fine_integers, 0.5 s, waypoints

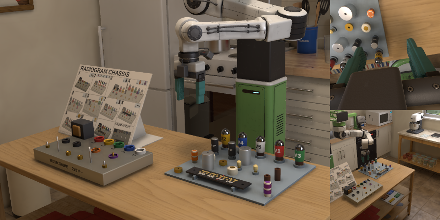R 586 130 218, 1 -1 -100, 0 -100 1, 73. Base. Camera 1753 1078 608, -71 -65 -27, -66 75 -5
58609,13045,21795,31360,-50,151,7251,0,0,0

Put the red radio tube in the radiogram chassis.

50287,30098,16681,31444,-35,72,4551,-2,-16,2
